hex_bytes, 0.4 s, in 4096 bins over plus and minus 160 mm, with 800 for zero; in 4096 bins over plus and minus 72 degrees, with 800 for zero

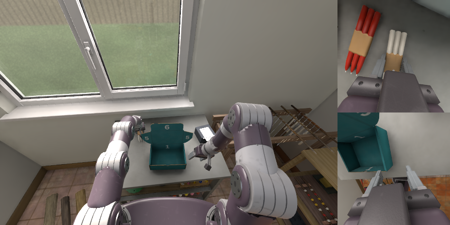R 162 724 361, -31 94 15, 95 31 4, 66. L -239 836 647, -10 94 33, 96 1 27, 45. Base. Camera 854, 0 69 72, 100 0 0

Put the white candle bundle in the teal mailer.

8008008008008008004BC81E7EE7AC800800800A1D800800800
